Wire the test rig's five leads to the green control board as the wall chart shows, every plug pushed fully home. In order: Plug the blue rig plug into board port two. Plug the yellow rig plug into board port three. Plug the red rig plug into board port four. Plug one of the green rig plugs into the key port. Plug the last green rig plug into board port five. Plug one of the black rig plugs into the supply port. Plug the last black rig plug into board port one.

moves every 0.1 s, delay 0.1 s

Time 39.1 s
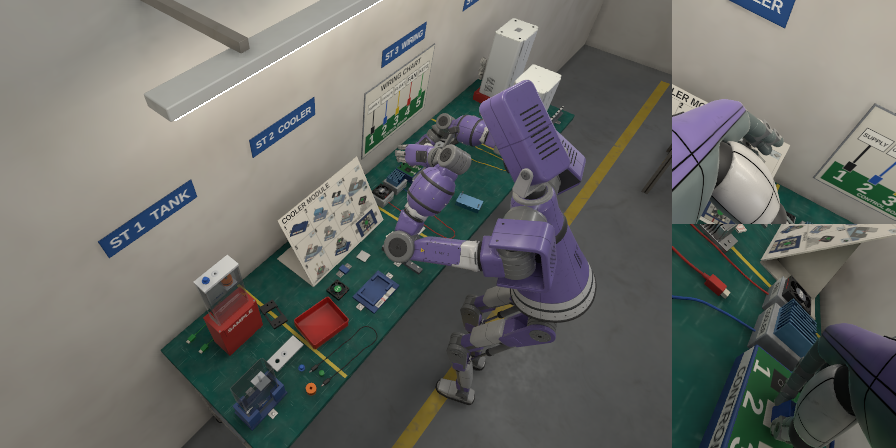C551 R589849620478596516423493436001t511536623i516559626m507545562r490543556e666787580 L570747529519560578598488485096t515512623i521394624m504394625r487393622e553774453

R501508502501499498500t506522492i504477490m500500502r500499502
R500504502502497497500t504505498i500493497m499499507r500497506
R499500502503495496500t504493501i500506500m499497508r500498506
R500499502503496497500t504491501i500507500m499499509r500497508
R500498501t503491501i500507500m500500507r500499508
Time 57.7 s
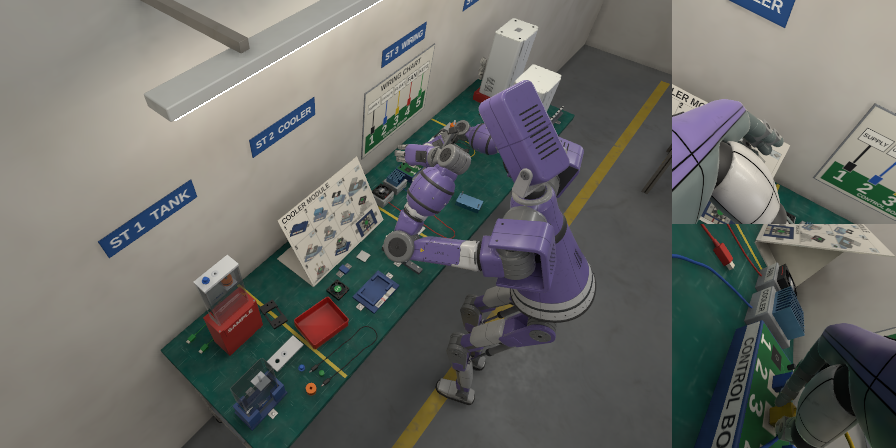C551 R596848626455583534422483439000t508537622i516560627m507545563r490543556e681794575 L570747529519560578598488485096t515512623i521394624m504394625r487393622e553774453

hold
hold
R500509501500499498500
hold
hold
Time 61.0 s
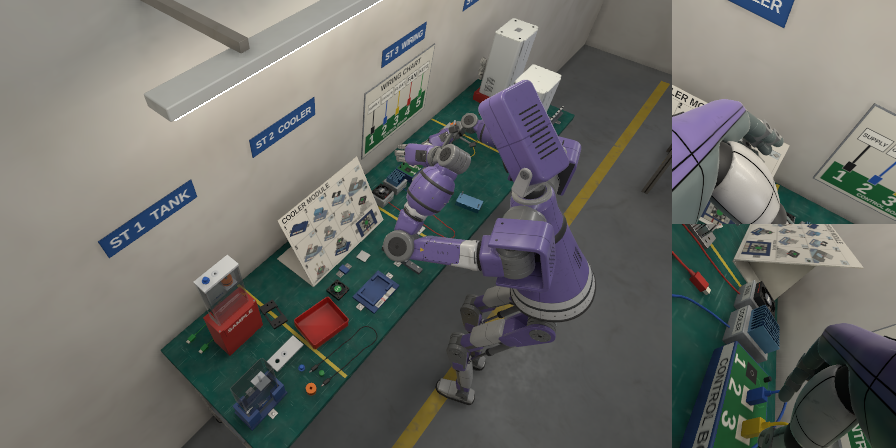C551 R600834623454583531419475447016t516524625i516568625m506544574r490540566e694787574 L570747529519560577598488485096t515512623i521394624m504394625r487393622e553774453

R488491496487526512500
R487495495486527513500
R488496494487527512500i499500500
R488496491488525512500
R489496489488523512500e496449525
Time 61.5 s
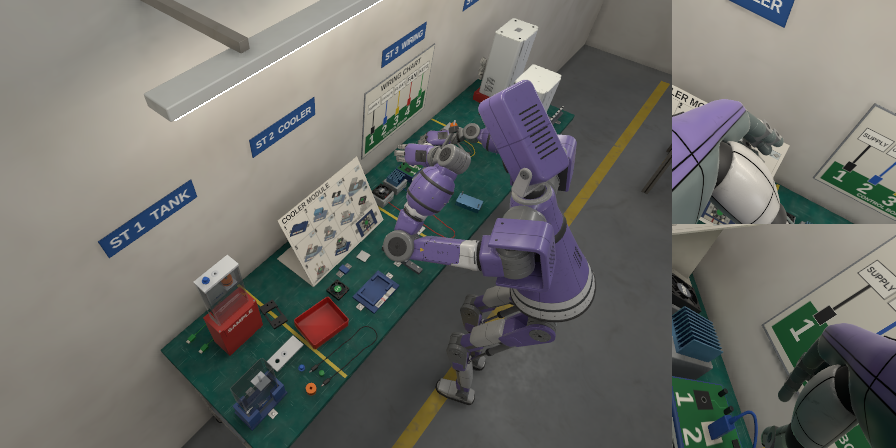C551 R594830621453582534413451496015t516526625i515568625m506544574r490540566e700781575 L570747529519560577598488485096t515512623i521394624m504394625r487393622e553774453

R492497488488524513500e490457522
R495499490487527512500e491484510
R496502486486527512500e495511499
R496501483486527513500e497525493
R497503480486527513500e497534488
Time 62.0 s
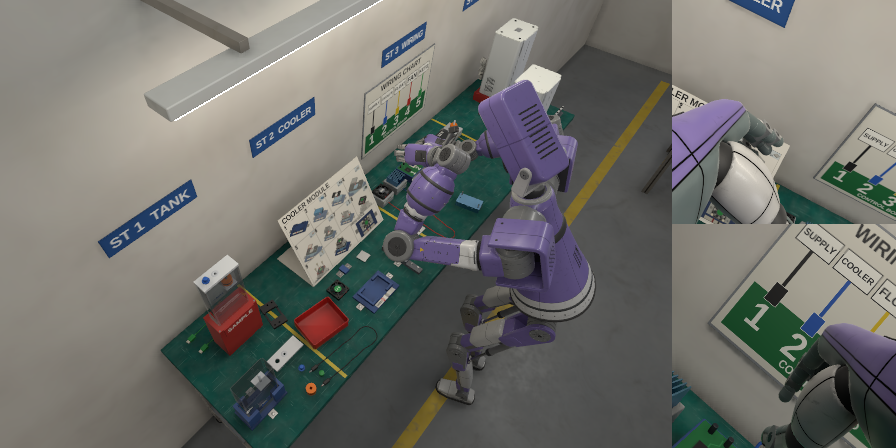C551 R590829614450579536435439545015t516526625i515568625m506544574r490540566e697775579 L570747529519560577598488485096t515512623i521394624m504394625r487393622e553774453

R497502479486527514500
R498503477486526514500
R500505475486525514500
R501504473486525514500
R502505471486526515500e483546466
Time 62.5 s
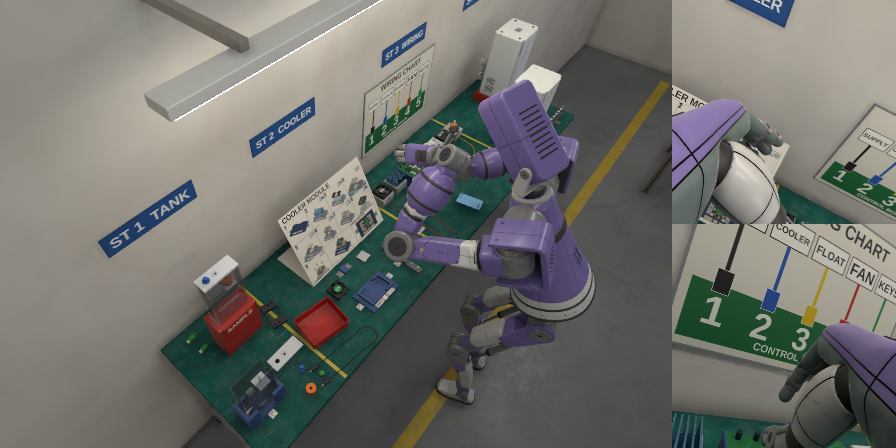C551 R589831602449576539480445581015t516526625i515568625m506544574r490540566e692798567 L570748529519560577598488485096t515512623i521394624m504394625r487393622e553774453

R504506468485526515500e480544463
R505507466485526515500e479541459
R506508465485525515500e479537456
R507509464486524515500e479531455
R508511461485525516500e480528452
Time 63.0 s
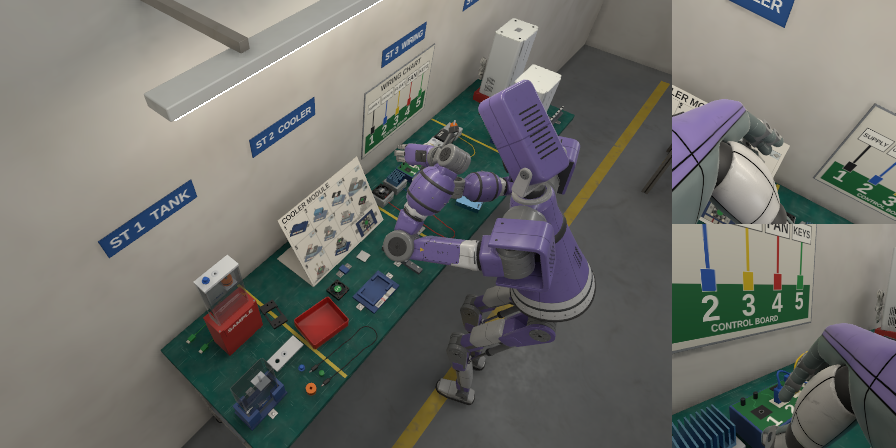C551 R591834585447573542532471590015t516526625i515568625m506544574r490540566e682818546 L570747529519560577598488485096t515512623i521394624m504394625r487393622e553774453

R509511460485525516500e482524448
R508518466487520513500e488519444
R504528479492513508500e495511456
R500533492496507504500e499505477
R498531499
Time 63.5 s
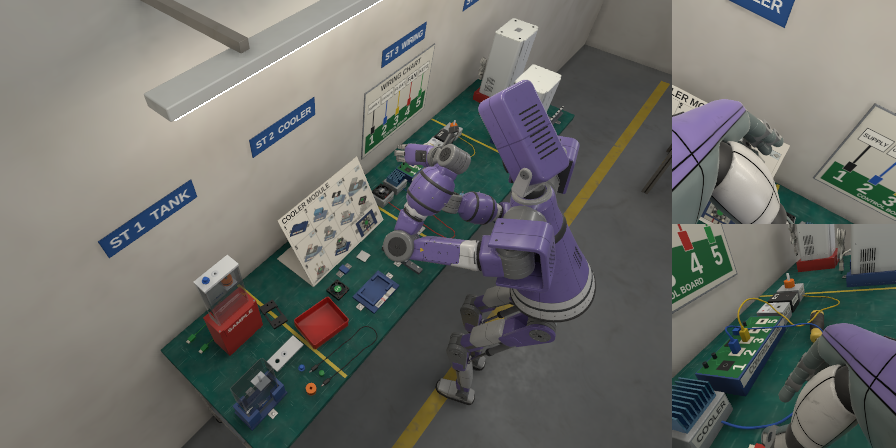C551 R595844569446571545564499577015t516526625i515568625m506544574r490540566e677826524 L570747529519560577598488485096t515512623i521394624m504394625r487393622e553774453

R499523501
R500510501
hold
R500500500
hold
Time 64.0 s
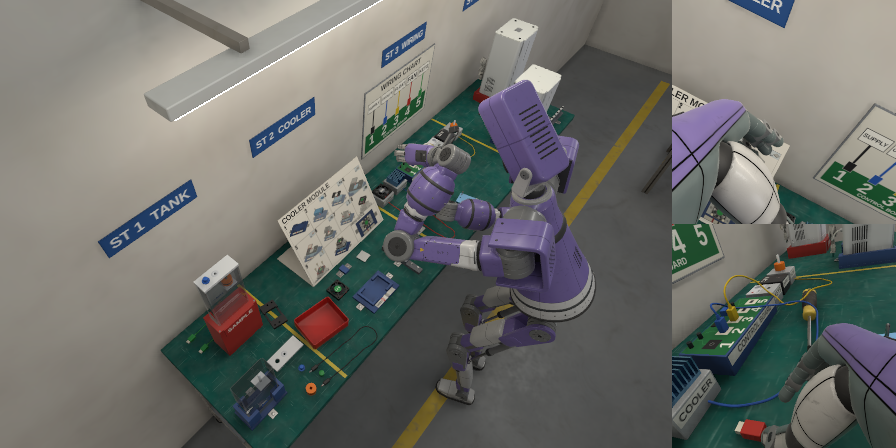C551 R594851570446571545565500576015t516526625i515568625m506544574r490540566e678826523 L570747529519560577598488485096t515512623i521394624m504394625r487393622e553774453

R496504503
R490510506
R487514508
R488513507
R491512506
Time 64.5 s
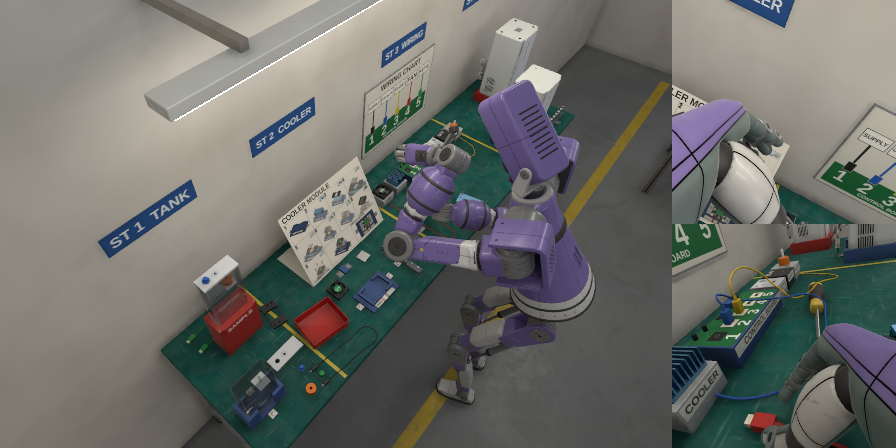C551 R590856572446571545565500576015t516526625i515568625m506544574r490540566e673827524 L569748529519560577598488485096t515512623i521394624m504394625r487393622e553774453

R493511505
R496508504
hold
Rt499500500
hold
Rt499501500
Rt499506500i500496501
hold
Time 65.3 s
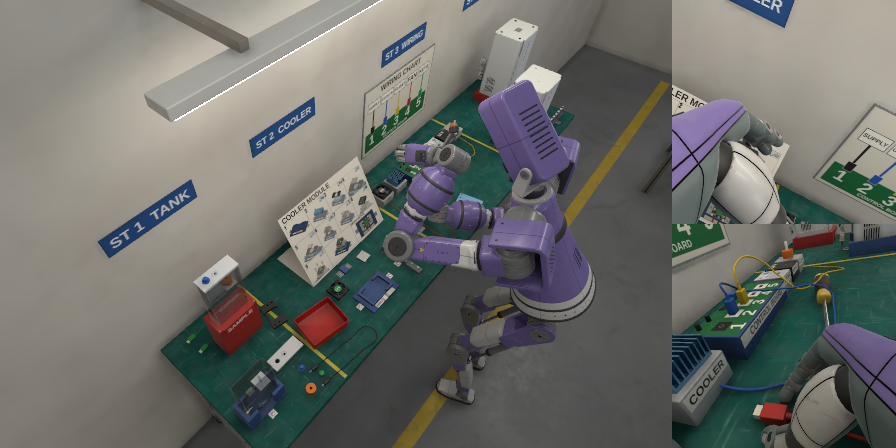C551 R588859574446571545565501576015t516526625i515568625m506544574r490540566e671827524 L570747529519560577598488485096t515512623i521394624m504394625r487393622e553774453

Rt499506499i500495500
R499502500t500506499i501492499
Ri501492499
hold
Ri500496499
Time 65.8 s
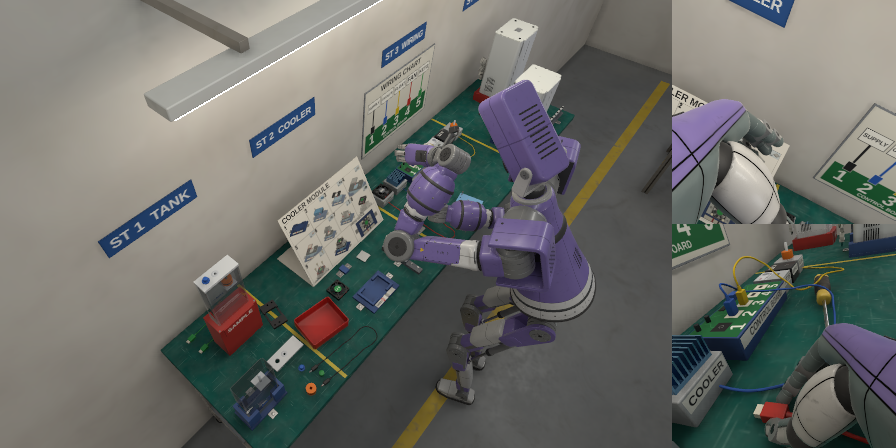C551 R588859574446571546565500576004t516534624i516562626m506544574r490540566e671827524 L570748529519560577598488485096t515512623i521394624m504394625r487393622e553774453

Rt500508497i501490496m500500498r500500498
Rt501514495i503484494m500500497r500500497
Rt501516494i503483494m500500497
Rm500500497r500500497
Rm500500497r500500497
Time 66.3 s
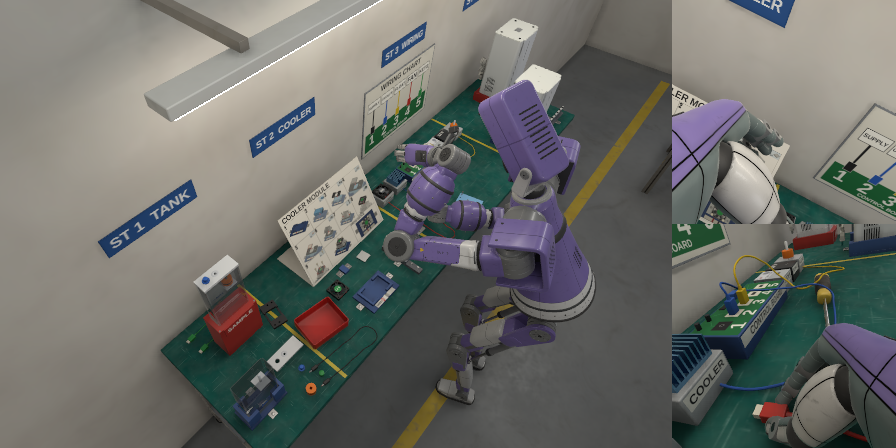C551 R587859574446571545565500576002t516535624i516560625m506544571r490540563e671827524 L570748529519560577598488485096t515512623i521394624m504394625r487393622e553774453

Rm500500497
Rm500500497r500500497
hold
Rm500500497r500501497
hold
Rm500500497r500501498
hold
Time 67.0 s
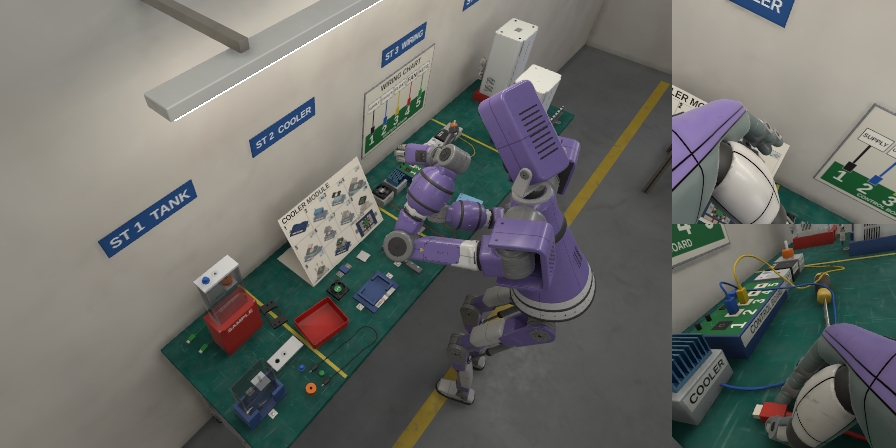C551 R587859574446571545565500576002t516535624i516560625m506544564r490541557e671827524 L570747529519560577598488485096t515512623i521394624m504394625r487393622e553774453

hold
Rm500501499r500501499
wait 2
R501494499e501499504
R502488499
R502481498t501512496i501487495r500501500
R504480497t501507498i501492497m500500499
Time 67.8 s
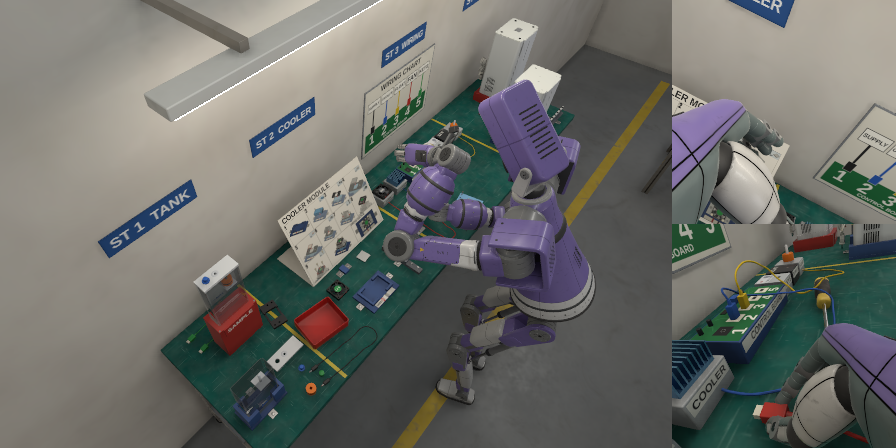C551 R588855573446571545565500576003t516535624i516560625m506545563r490543556e672827525 L570748529519560577598488485096t515512623i521394624m504394625r487393622e553774453

R504480496t501505499i501493498
R504484496m500500501
R503490498i501493498m500500501
Rt501507498
hold
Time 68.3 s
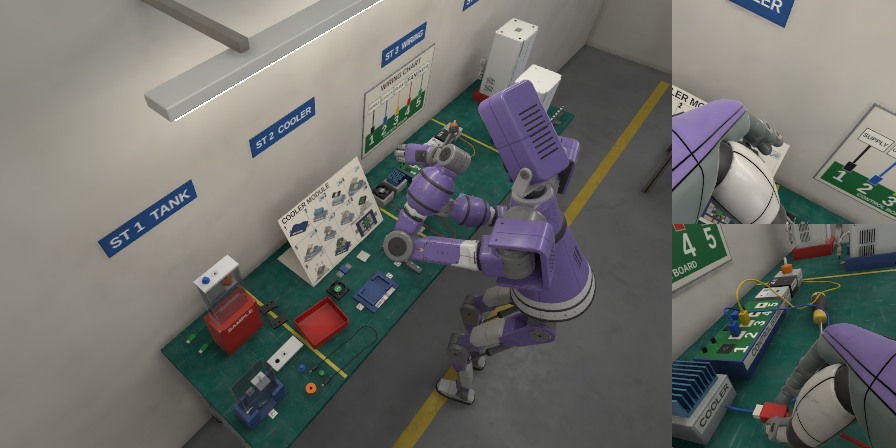C551 R590848572446571545565500576004t516534624i516560625m507545563r490543556e673827524 L570748529519560577598488485096t515512623i521394624m504394625r487393622e553774453

hold
R499500499
Re498502489
Re498503480
R499498504502498499500e498502481
R496493514506493495500e501500497
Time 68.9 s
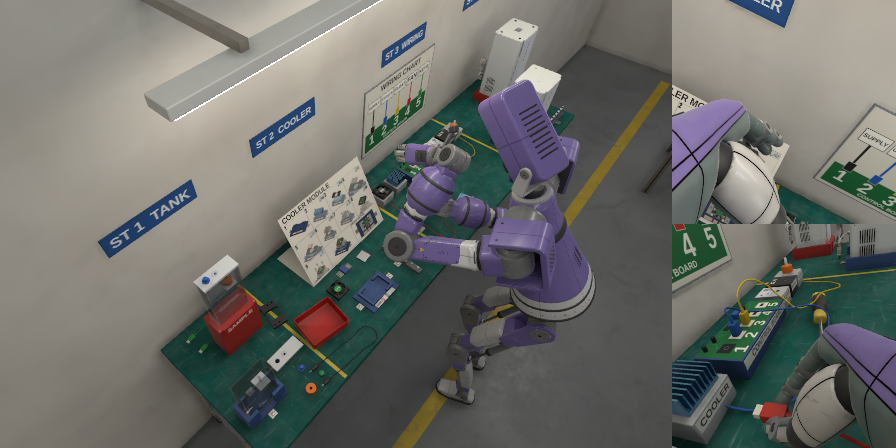C551 R590848572446571545564500577004t516534624i516561625m507545563r490543556e672828519 L570748529519560577598488485096t515512623i521394624m504394625r487393622e553774453

R494489525510487491500
R492485535514482488500
R490482539516479486500
R490481539517478486500t501509498i501492498
R491482538517477485500t501508498i501493498
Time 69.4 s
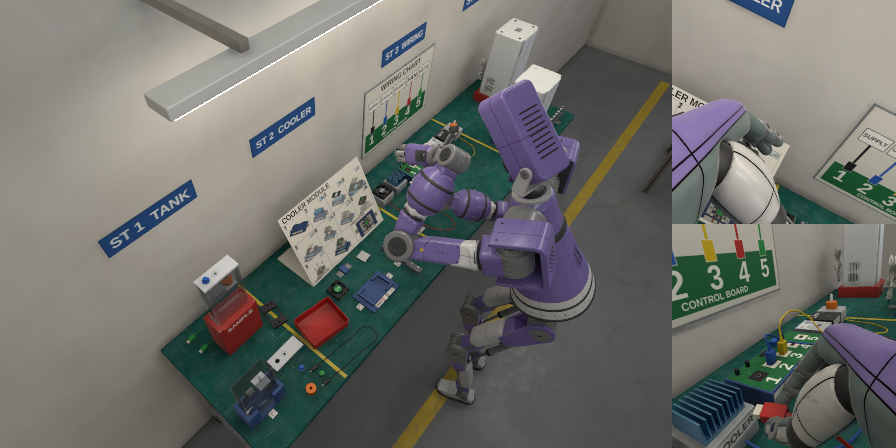C551 R586841587447571546538472588004t516534624i516561625m507545563r490543556e677824535 L570748529519560577598488485096t515512623i521394624m504394625r487393622e553774453

R493483536517477485500t501509497i501491497e519476549
R494483534517478486500t501510496i502489496e519472548
R494484531517478486500t501512496i502487496e519469545
R495485530517477485500t501514495i502486495m500500499
R497487527516478486500t501516495i502485495
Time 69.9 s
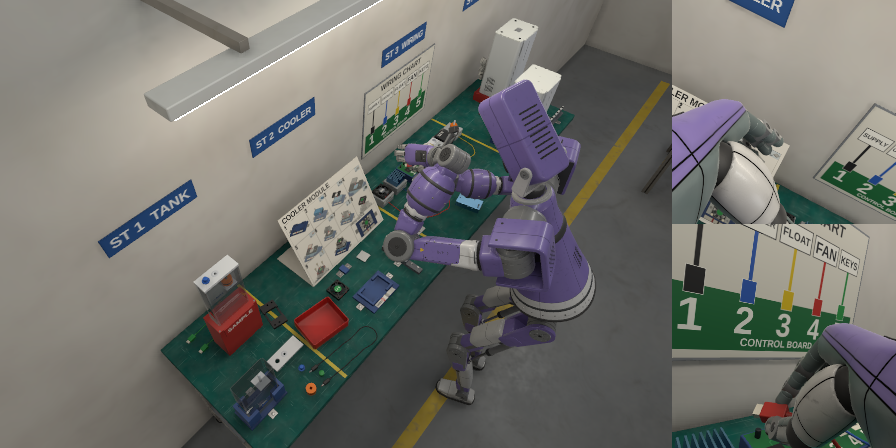C551 R582832605448571547492441580003t516534624i516560625m507545563r490543556e686809558 L570748529519560577598488485096t515512623i521394624m504394625r487393622e553774453

R499488526517477486500
R501490523516478485500
R502490521516478485500t501515495
R503492518516478486500e510462523
R505494517517478486500
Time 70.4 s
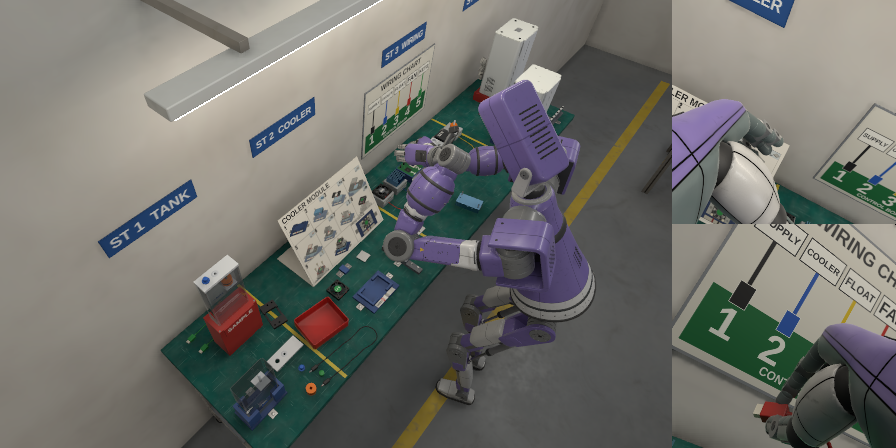C551 R582827617448571547448430548003t516535624i516561625m507545562r490543556e693790573 L570747529519560577598488485096t515512623i521394624m504394625r487393622e553774453

R507495516517477485500t501513495i502486495
R508496514517477485500t501515495i502484494
R509497512516478486500
R512500511516478485500
R515503510516478485500
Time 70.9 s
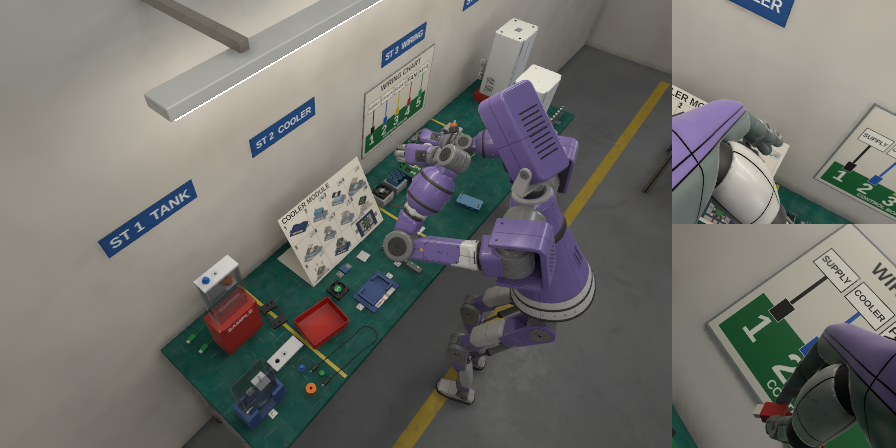C551 R585824624447570548422438504003t516535624i515560625m507545562r490543556e696783576 L570747529519560577598488485096t515512623i521394624m504394625r487393622e553774453

R517504509517478485500
R517504508517478485500
R518505507517477485500
R519506507516478485500
R521507507516478485500
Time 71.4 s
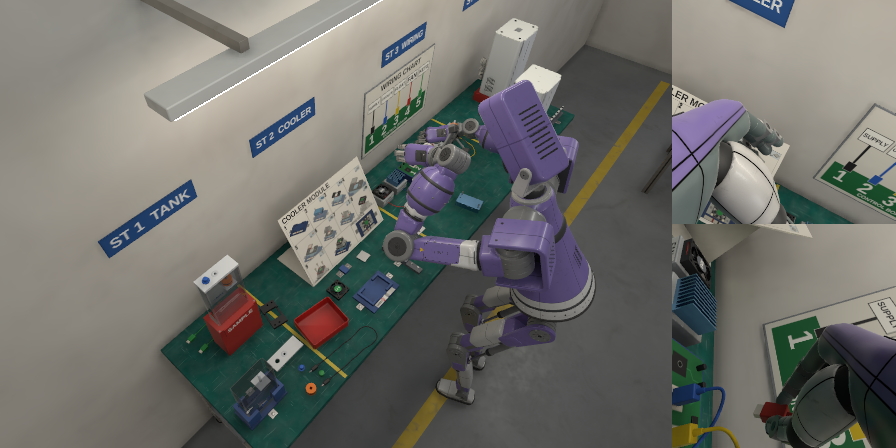C551 R595827629447569549417470452003t516535624i516560625m507545562r490543556e694790572 L570747529519560577598488485096t515512623i521394624m504394625r487393622e553774453

R521509507516479485500
R518513506514481487500
R510521506509487491500i503483494
R502526506504494495500t501513496i503485495
R497527505502498498500t500508498i502490497
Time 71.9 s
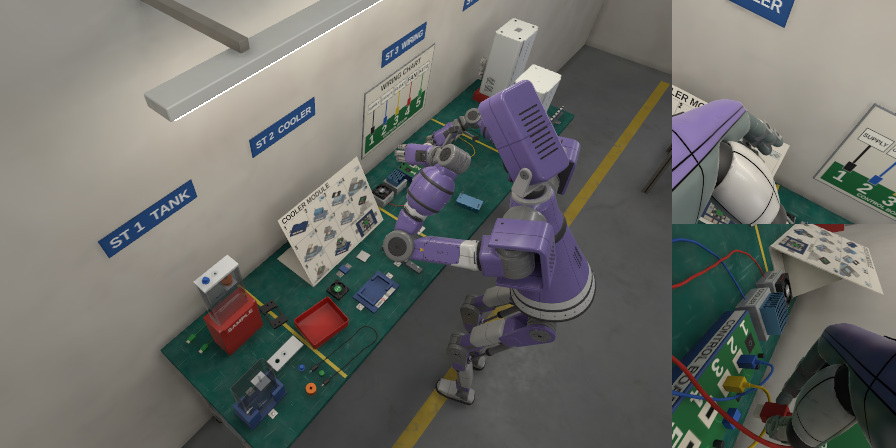C551 R603834633446569548433500426003t516535624i516560625m507545562r490543556e690788576 L570747529519560577598488485096t515512623i521394624m504394625r487393622e553774453

R496521504t500506498i501492498
R498512501m500500501
hold
hold
hold
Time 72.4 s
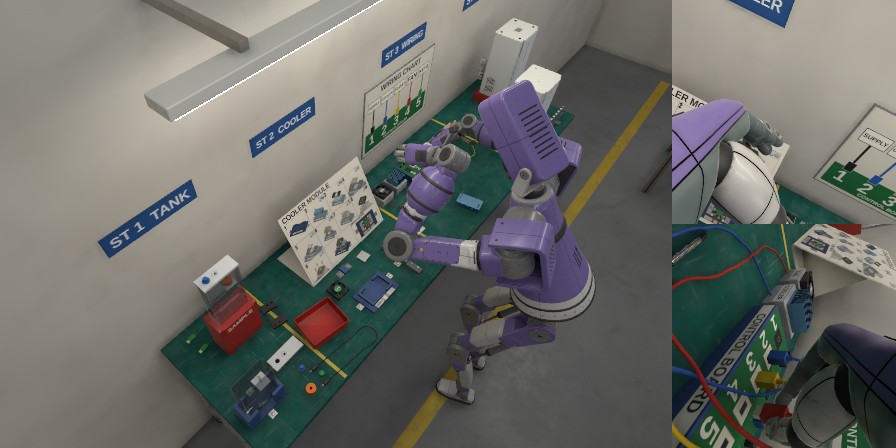C551 R602841634446569548434501425004t516534624i516560625m507545563r490543556e686791575 L570747529519560577598488485096t515512623i521394624m504394625r487393622e553774453

R500505500499499500500
R500510500498498501500
R500509500
hold
hold
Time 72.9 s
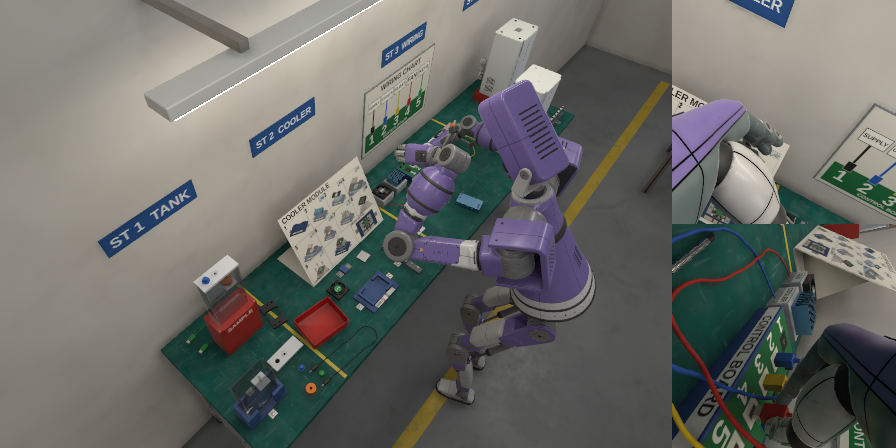C551 R602844634445570546435499424004t516534624i516560625m507545563r490543556e684792575 L570748529519560577598488485096t515512623i521394624m504394625r487393622e553774453

hold
R501501499
R501502499501499500500
R500503500
R500503500500500500500
R500503500500502500500t500508498
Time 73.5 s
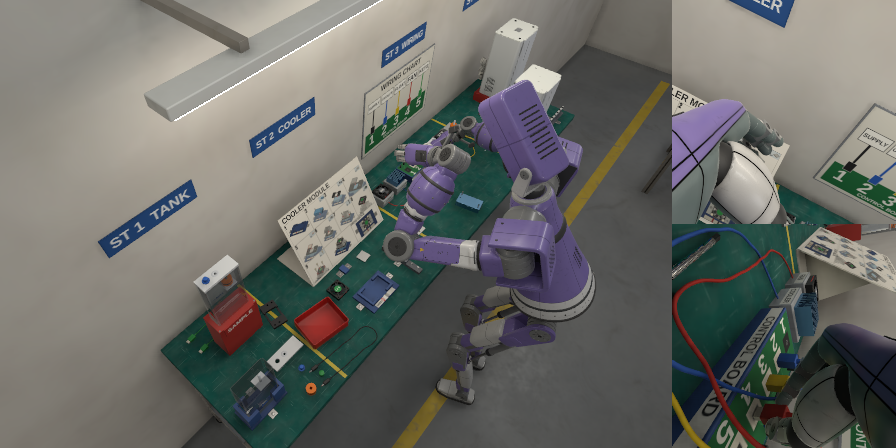C551 R602845633445569546436500424004t515534624i516560625m507545563r490543556e684793575 L570747529519560577598488485096t515512623i521394624m504394625r487393622e553774453

R500503499499503500500t500507498
R499503500496503496500t501508498i501491497
R498501501492502492500t502509498i502490497
R498500502490501489500t502511497i502488496
R499500502490501488500t502513496i502486495
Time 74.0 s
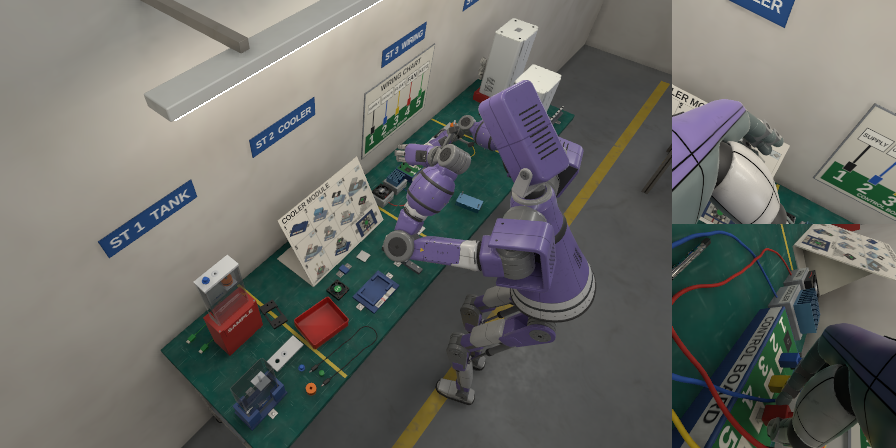C551 R602846633453578542433499426003t514534624i516560625m507545563r490543556e681790577 L570748529519560577598488485096t515512623i521394624m504394625r487393622e553774453

R499501501490502488500t502515495i502485494
R499501502489502489500t503516495i503483494
R499501502489501489500
R499501501490501489500m500500499
R499501501494501493500
